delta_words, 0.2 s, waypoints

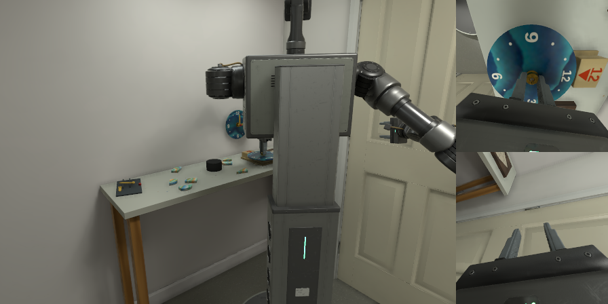R 708 270 1315, -17 17 97, -4 -99 17, 48. L 190 440 1592, 0 100 0, -39 0 92, 22. Base. Camera 504, -1 26 96, 100 2 0

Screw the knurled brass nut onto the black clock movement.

R right 0 L down 1 cw 20 close 21 B500500500
